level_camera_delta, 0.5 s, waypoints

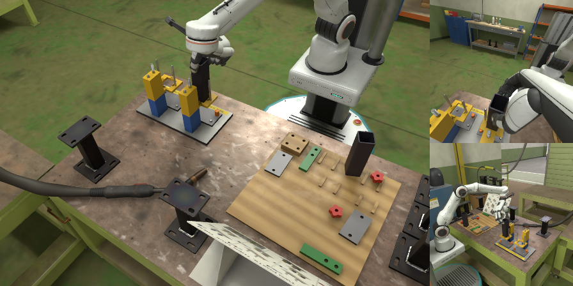R -85 710 983, -35 90 26, 58 -1 82, 44, tips 22 35 176, 34 99 178, 9 100 177, -15 61 79, -31 59 72. Base. Camera 981, -4 76 65, 100 5 0

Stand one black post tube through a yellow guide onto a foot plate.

R500500504501500500485t504535489i498482495m500486495r500500500l501499500 B500500500
